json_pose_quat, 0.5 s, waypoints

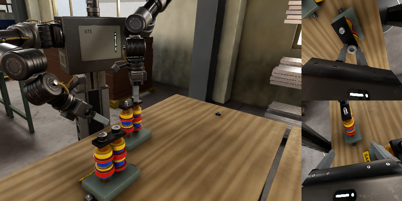R 518 -195 187, -22 71 -67, 96 29 0, 110. L 455 11 196, 0 0 -100, -92 39 0, 27. Base. Camera 1176 -405 518, -76 52 -37, 56 83 2
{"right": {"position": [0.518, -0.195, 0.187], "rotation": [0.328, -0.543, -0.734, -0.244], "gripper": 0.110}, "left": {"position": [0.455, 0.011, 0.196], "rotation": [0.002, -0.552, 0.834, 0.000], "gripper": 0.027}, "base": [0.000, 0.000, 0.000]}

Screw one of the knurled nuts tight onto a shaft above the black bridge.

{"right": {"position": [0.518, -0.193, 0.187], "rotation": [0.328, -0.539, -0.737, -0.241]}, "left": {"rotation": [0.002, -0.465, 0.885, 0.000], "gripper": 0.000}}
